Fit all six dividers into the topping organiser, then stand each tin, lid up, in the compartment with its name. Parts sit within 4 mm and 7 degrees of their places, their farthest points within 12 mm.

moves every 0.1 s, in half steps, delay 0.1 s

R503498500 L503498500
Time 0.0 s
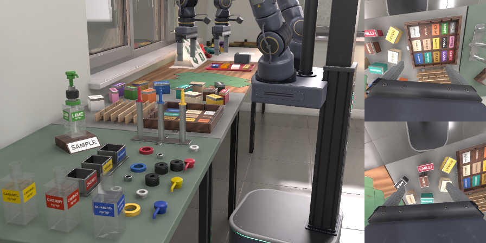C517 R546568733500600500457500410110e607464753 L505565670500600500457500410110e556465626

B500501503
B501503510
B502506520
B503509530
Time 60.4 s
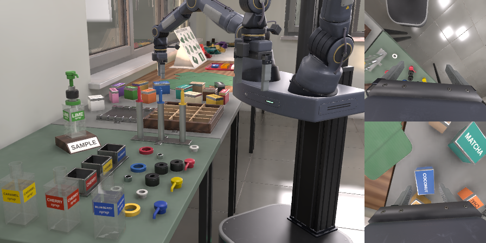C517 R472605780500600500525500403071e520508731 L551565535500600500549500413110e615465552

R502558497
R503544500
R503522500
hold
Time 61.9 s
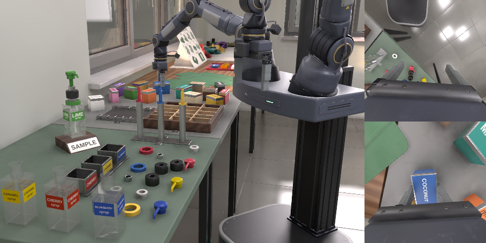C517 R472617780500600500525500403057e518515732 L551565535500600500549500413110e615465552

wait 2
R503476500
R503450500
R503420500
R503406492
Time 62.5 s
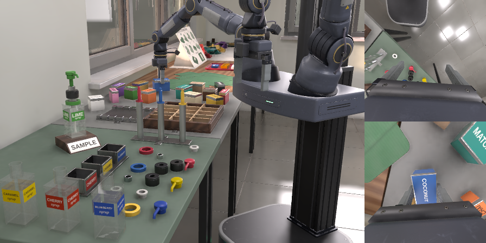C517 R472611780501600500525499403057e518512732 L551565536500600500549500413110e615465552

R510406462500504500500
R518418425500510500500
R525446395500516500500
R529474380500518500500
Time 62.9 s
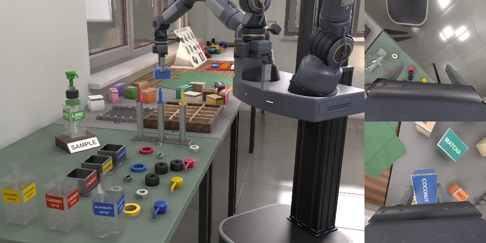C517 R474593770500600500521500402057e522497725 L551565535500600500549500413110e615465552

R530494371498520499500
R530496371498522499500
R532496370499524502500
R529496373499524502500
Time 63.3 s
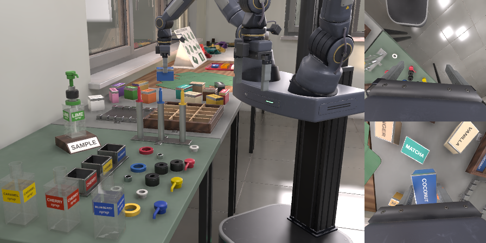C517 R480592744500600500506500400057e528482713 L551565535500600500549500413110e615465552

R529496370498524499500
R529498370498522499500
R529498370500522500500
R530498371500522500500
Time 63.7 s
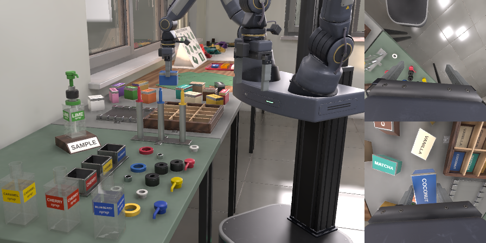C517 R486592717500600500490500401057e532473703 L551565535500600500549500413110e615465552

R529502375498520499500
R529508383497516500500
R523524403497512500500
R517538427
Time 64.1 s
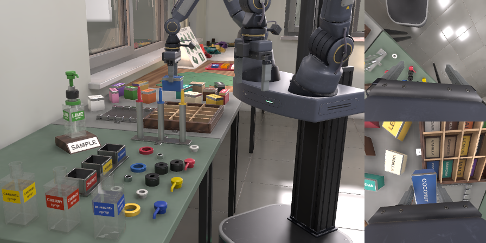C517 R491593693500600500477500403057e535469696 L551565535500600500549500413110e615465552

R510544462500504500500
R504540488
R503524500
R502508501
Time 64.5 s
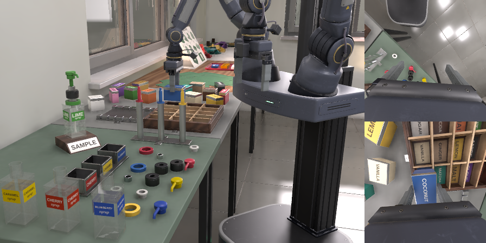C517 R493602685500600500474500403057e527472691 L551565535500600500549500413110e615465552

R502500501
hold
hold
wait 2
R502504501
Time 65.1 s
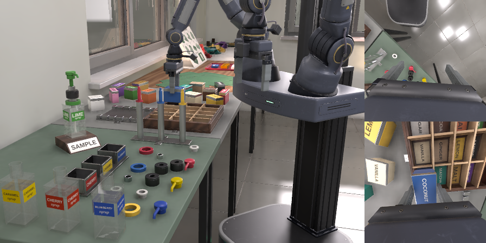C517 R493603686500600500474500403057e526473691 L551565535500600500549500413110e615465552

R503514502
R503524502
R502530501
R503532500
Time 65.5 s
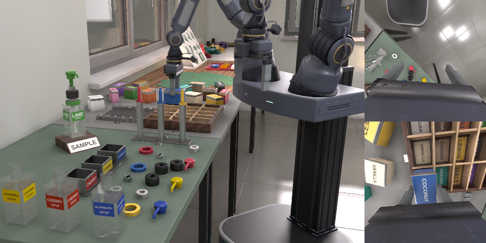C517 R493606686500600500474500403057e523475691 L551565535500600500549500413110e615465552

R503530500
R502522501
R500518500500500500512
R500510500
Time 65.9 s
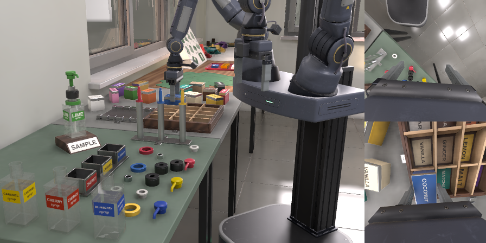C517 R493613686500600500474500403057e517479690 L551565535500600500549500413110e615465552

hold
hold
hold
hold
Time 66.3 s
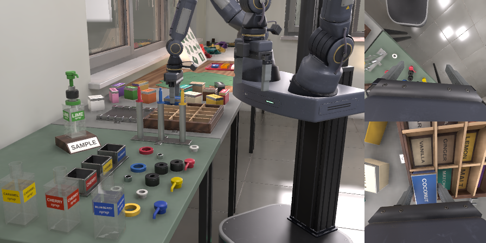C517 R493614686500600500474500403069e516481690 L551565535500600500549500413110e615464552

hold
hold
R503476500
R499452504500500500509
R485438522500502500500
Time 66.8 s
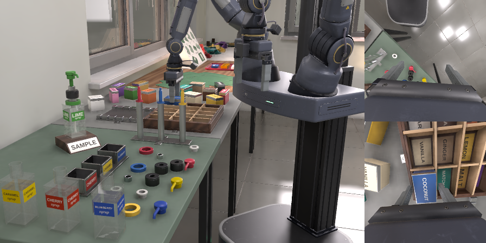C517 R493611686500600500474500403069e517480690 L551565535500600500549500413110e615465552

R471442543500508500500
R450458573500514500500
R436476594500520500500
R430492605500524500500e479530540
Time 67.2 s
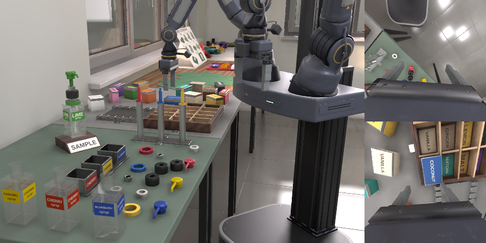C517 R485601697500600500468500405078e525474695 L551565535500600500549500413110e615465552

R430498605500526500500e470538538
R429500607500528500500e466544534
R431500601502524501500e464548530
R440504585502518501500
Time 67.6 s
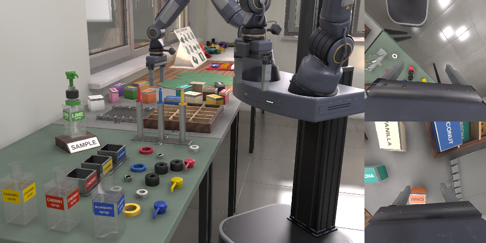C517 R470601718501600499451500413078e520482703 L551565535500600500549500413110e615465552

R450508573502514501500
R469518549
R481522531
R493516512
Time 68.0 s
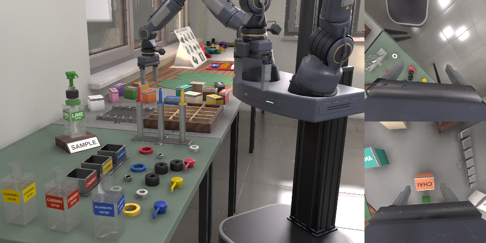C517 R461604732501600500444500417078e514491708 L551565535500600500549500413110e615465552

hold
R501500498
hold
hold
hold
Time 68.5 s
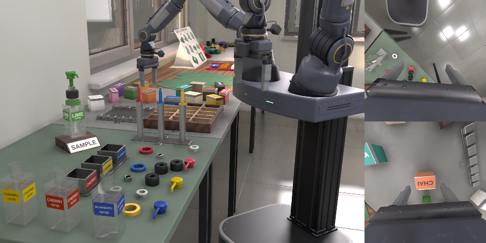C517 R460605733500600500444500417078e512494708 L551565535500600500549500413110e615465552

R503524500
R501548498
R501556498
R500544500
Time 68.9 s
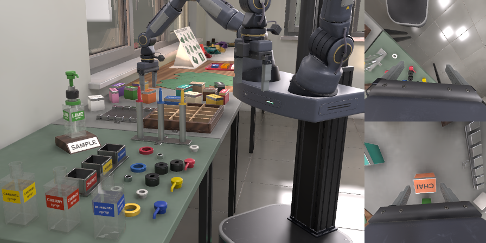C517 R460612733500600500444500417078e510496709 L551565535500600500549500413110e615465552

R503524500
R503508500
hold
R503498500500502500480
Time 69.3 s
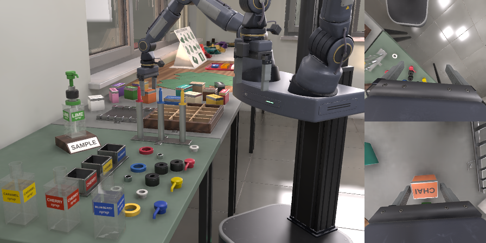C517 R460617733500600500444500417078e508501710 L551565535500600500549500413110e615465552

hold
hold
hold
hold
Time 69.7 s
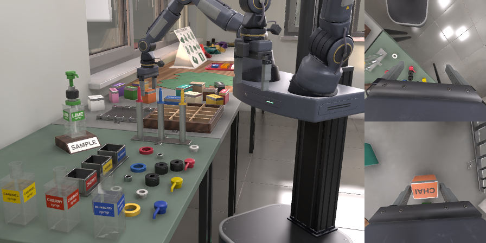C517 R460617733500600500443500418068e508501710 L551565535500600500549500413110e615465552

hold
hold
R503498500500500500494
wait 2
R503474500
R503444500
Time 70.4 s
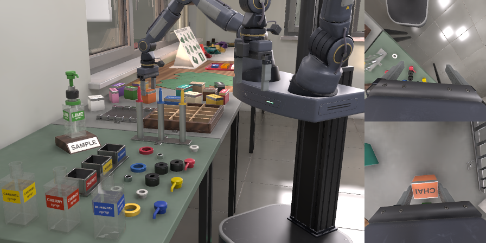C517 R460617733500600500443500418063e508501710 L551565535500600500549500413110e615465552

R502412497499498502500
R509396489499494502500
R531404458500478500500
R558426426501460498500
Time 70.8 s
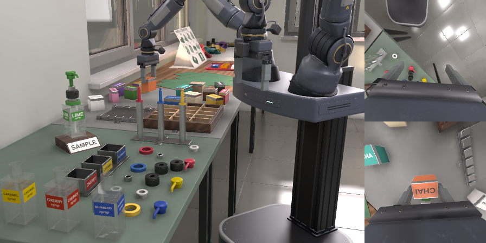C517 R461599731500600499446499416063e514491708 L551565535500600500549500413110e615465552

R576456400500444500500
R585480389500432500500
R588496386500424500500
R588498386500420500500
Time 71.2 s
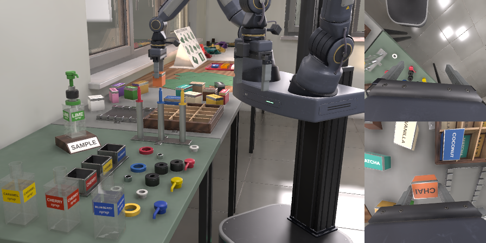C517 R476592711500600500485500401063e527476702 L551565535500600500549500413110e615465552

R586498387498418499500
R586498387500414497500
R585498389500414500500
R586498387500414500500
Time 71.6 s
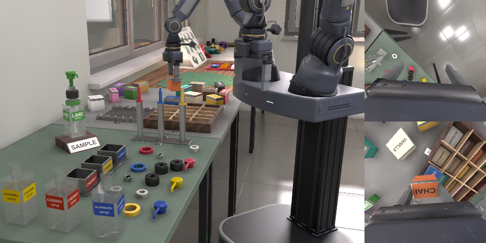C517 R494592687500600500544500410063e536469698 L551565535500600500549500413110e615465552

R585498389498420499500
R585498389500426497500
R587502390498432499500
R583508395500442500500
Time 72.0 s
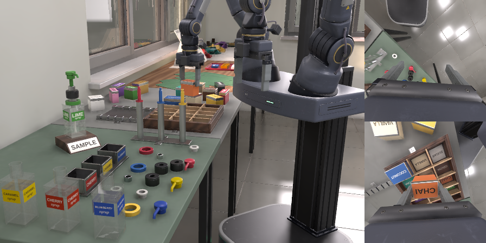C517 R511592665500600501585500448063e540467694 L551565535500600500549500413110e615465552

R572522409500456500500
R552536431498472499500e439522439
R528546461e439528442
R511546486e450526448
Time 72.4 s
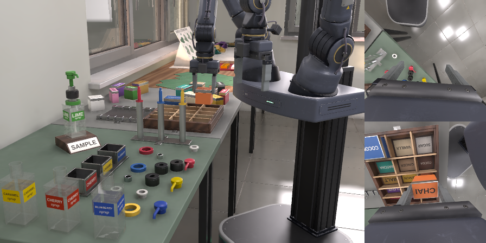C517 R524597647500600501597500475063e532468684 L551565535500600500549500413110e615465552

R503530500500500500500e472518468
R503512502
hold
R502498501
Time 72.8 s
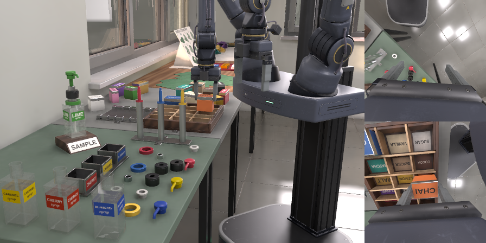C517 R524603647500600500597500475063e525472677 L551565535500600500549500413110e615465552

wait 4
R500500503
hold
hold
hold
R502506501
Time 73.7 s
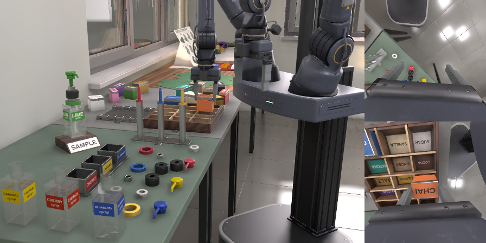C517 R524603647500600500597500475063e524472677 L551565535500600500549500413110e615465552

R504516501
R503526500
R503530500
R502532501
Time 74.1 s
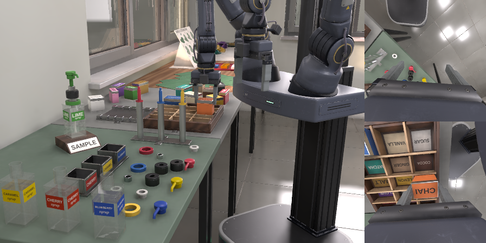C517 R524607647500600500597500475063e522474672 L551565535500600500549500413110e615465552

R502530501
R502524501
R502518501500500500513
R502512501
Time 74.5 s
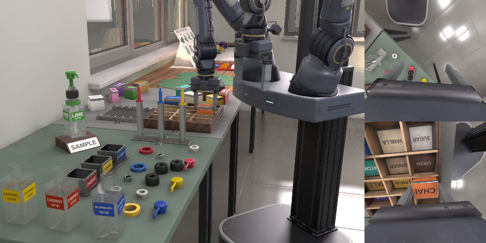C517 R524613647500600500597500475063e518478663 L551565535500600500549500413110e615465552

hold
hold
hold
hold
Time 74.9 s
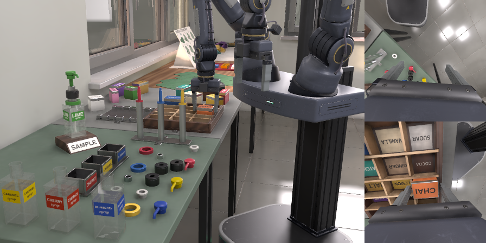C517 R524614647500600500597500475076e517479660 L551565535500600500549500413110e615465552

hold
hold
R502478501
R499454504
R495438526
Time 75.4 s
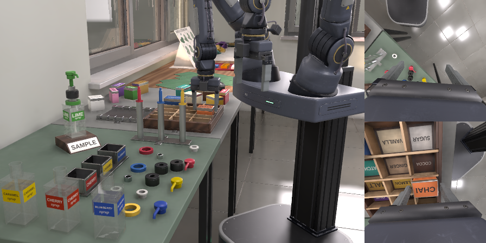C517 R524612647500600500597500475076e518478662 L551565535500600500549500413110e615465552

R485440554500502500471
R473456589
R467478609
R465492625500502500500
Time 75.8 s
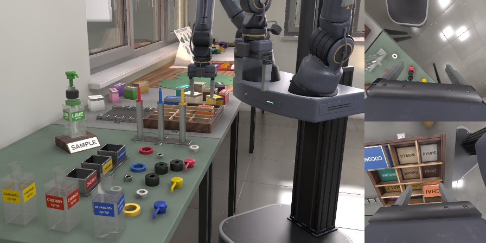C517 R520601660500600500596500474063e528470685 L551565535500600500549500413110e615465552

R469498626
R487500630502502501500
R508498629502502501500
R535498624502502501500
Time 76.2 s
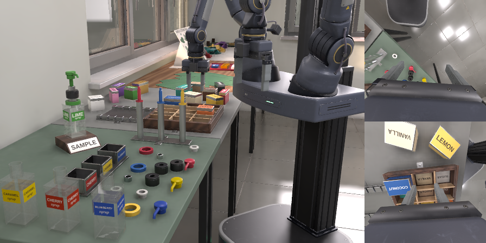C517 R516601686500600500596499472047e538469700 L551565535500600500549500413110e615465552

R555498620502502501500
R575498608
R587498597501502498500
R593500589501502498500
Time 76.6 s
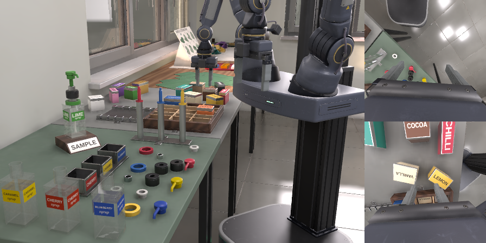C517 R527601709500600500595500470047e548467705 L551565535500600500549500413110e615465552

R594502584
R584504574
R570508560502500501500
R552516544
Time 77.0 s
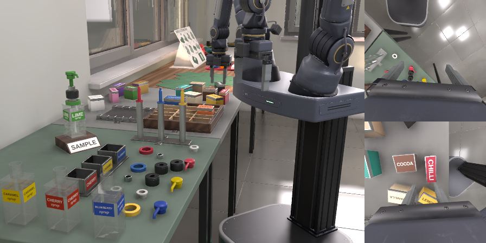C517 R544602724500600500595500469047e554467708 L551565535500600500549500413110e615465552

R535522530501500498500
R517518514
R506510505
hold
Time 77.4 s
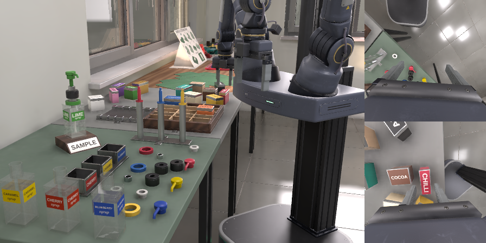C517 R550605730500600500595500468047e555470715 L551565535500600500549500413110e615465552

hold
hold
hold
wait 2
R502524497
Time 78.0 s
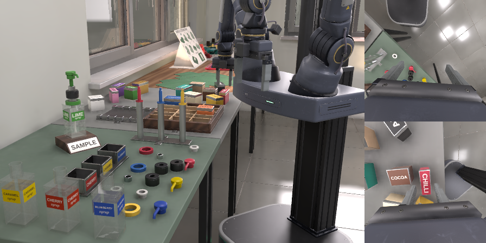C517 R550606730500600500595500468047e555470715 L551565535500600500549500413110e615465552

R502550497
R501558498
R502544501
R503524500
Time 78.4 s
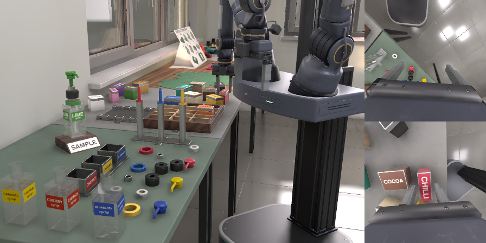C517 R550615729500600500595500469047e552477724 L551565535500600500549500413110e615465552

hold
hold
R500498500499500502480
hold
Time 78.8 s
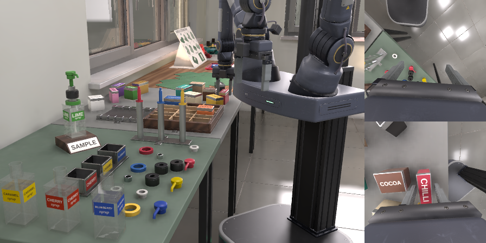C517 R550617729500600500595500468047e551480727 L551565535500600500549500413110e615465552

R502500501
hold
hold
hold
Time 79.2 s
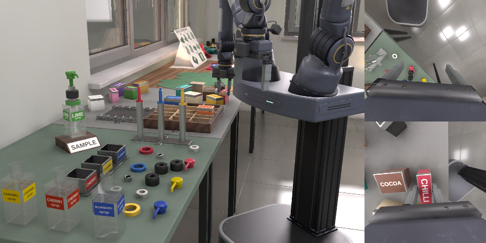C517 R550617730500600500595500468032e552480728 L551565535500600500549500413110e615465552

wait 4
R501500498
hold
hold
R501474498
R501446498
R500416497
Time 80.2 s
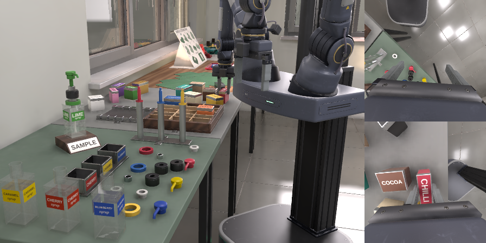C517 R550614729500600500595500469032e552479726 L551565536500600500549500413110e615465552

R492400494500504500500
R460408473500516500500
R425426453500526500500
R407458440500534500500
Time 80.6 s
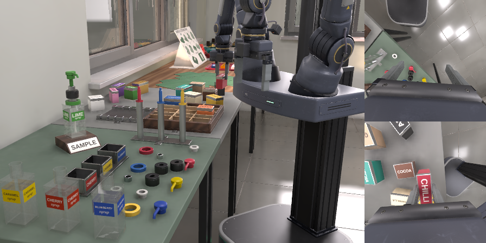C517 R545595726500600500592500462032e557464705 L551565535500600500549500413110e615465552

R409484438499536502500
R412498431499540502500
R423500424499540502500
R429500419499542502500
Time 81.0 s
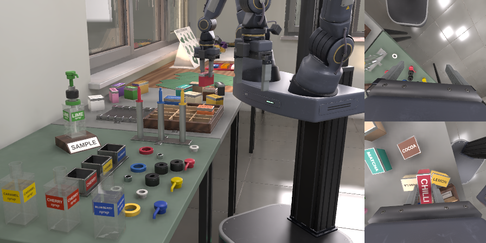C517 R526592712500600500579500439032e558462699 L551565535500600500549500413110e615465552

R434500412499546502500
R438500408499550502500
R438500398499554502500
R441500395499556502500
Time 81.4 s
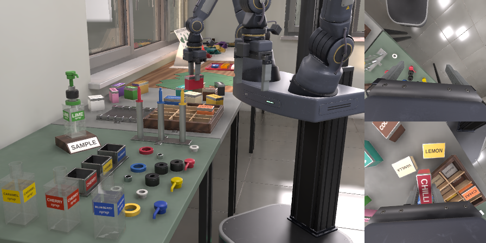C517 R512592694500600501556500417032e552465705 L551565535500600500549500413110e615465552

R439498390499556502500
R438498385499558502500
R435498380497558500500
R435498380497556500500
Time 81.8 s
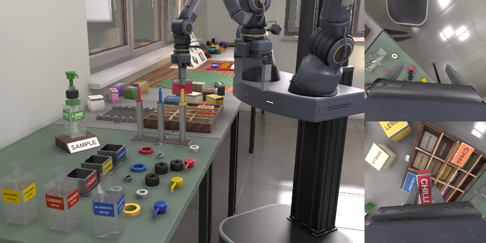C517 R499592671500600501519501402032e537472706 L551565535500600500549500413110e615465552

R434498377499552502500
R436502381499546502500
R441510387499538502500
R453526412499526502500
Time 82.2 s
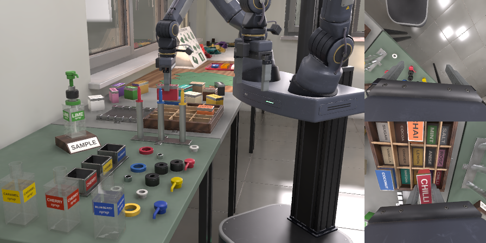C517 R485593645500600501484501401032e519480696 L551565535500600500549500413110e615465552

R467538438499516502500
R484544469
R496538492
R500522503
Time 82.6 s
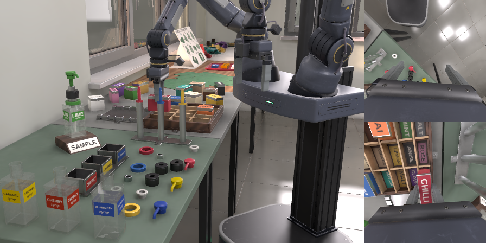C517 R479601634500600500475500403032e508488685 L551565535500600500549500413110e615465552

R503508502
hold
hold
hold
R500506503
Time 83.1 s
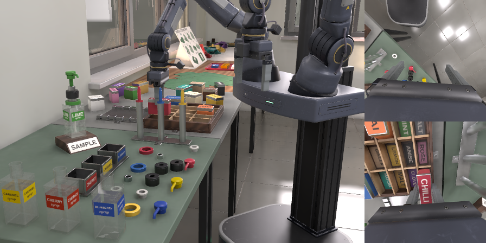C517 R479603634499600500475500403032e506490684 L551565535500600500549500413110e615465552

R500514503
R500524503e484520498
R502530501
R502532501
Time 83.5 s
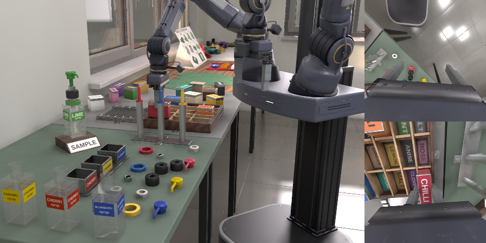C517 R479607635499600500475500403032e505492684 L551565535500600500549500413110e615464552

R503530500
R502524501
R502520501500500500513
R502510501
